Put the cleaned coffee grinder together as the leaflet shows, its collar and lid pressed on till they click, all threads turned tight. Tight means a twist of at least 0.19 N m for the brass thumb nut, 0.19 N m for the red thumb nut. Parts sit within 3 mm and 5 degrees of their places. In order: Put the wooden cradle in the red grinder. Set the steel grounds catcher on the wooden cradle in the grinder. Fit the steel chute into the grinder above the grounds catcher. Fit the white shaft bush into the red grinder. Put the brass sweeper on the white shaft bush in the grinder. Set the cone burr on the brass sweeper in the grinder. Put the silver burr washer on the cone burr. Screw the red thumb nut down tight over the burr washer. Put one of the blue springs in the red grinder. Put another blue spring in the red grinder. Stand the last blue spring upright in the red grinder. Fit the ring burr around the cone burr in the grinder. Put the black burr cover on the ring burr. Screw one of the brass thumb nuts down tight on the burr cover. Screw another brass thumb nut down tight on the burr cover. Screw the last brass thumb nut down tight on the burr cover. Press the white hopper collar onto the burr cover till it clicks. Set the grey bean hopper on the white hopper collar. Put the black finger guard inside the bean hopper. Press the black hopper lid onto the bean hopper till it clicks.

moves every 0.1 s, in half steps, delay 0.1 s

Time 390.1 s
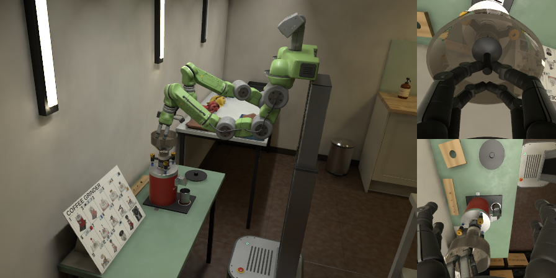C523 R480661702500600500597500475126t518419643i518581643m482581643r482419643e552623721 L450675662476597500501500400008t518513646i518488645m482494643r482506643e532651649

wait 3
L504500501
L504502499
hold
hold
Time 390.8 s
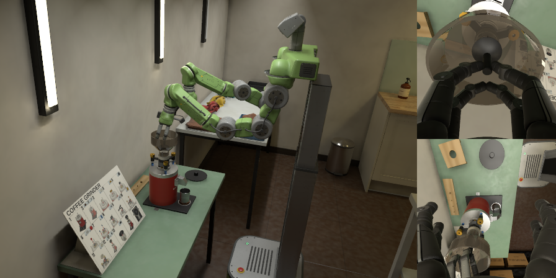C523 R480661702500600500597500475126t518419643i518581643m482581643r482419643e551623721 L450675662476597500501500400008t518513646i518489645m482494643r482506643e532652649

hold
Lt500495498i500507497m500504498r500496498
Lt501500500i500501500m500501500r500499500
Lt500501500i500499500m500499500r500501500
Lt500502500i500499500m500498500r500502500
L502500502t500502500i500498500r500502500
hold
